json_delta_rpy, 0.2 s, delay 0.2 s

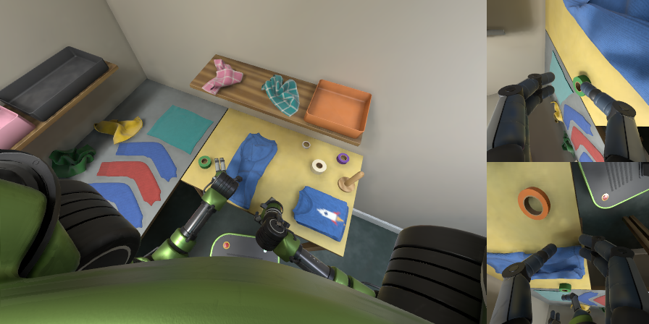R 284 -52 76, 24 21 -95, -88 45 -13, 33, tips 0 -26 146, 12 24 147, -12 25 147. L 448 166 110, 82 31 -48, -50 -3 -86, 39, tips 0 28 146, 12 -28 147, -12 -28 147. Base. Camera 94 8 876, 45 6 -89, 13 -99 0

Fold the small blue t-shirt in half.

{"right": {"position": {"x": 3.9, "y": 5.0, "z": -0.2}, "rotation": {"roll": -1.4, "pitch": 1.0, "yaw": 0.7}}, "left": {"position": {"x": -7.6, "y": 10.7, "z": -4.8}, "rotation": {"roll": -7.7, "pitch": -1.4, "yaw": 11.4}, "grip": 0.30}}
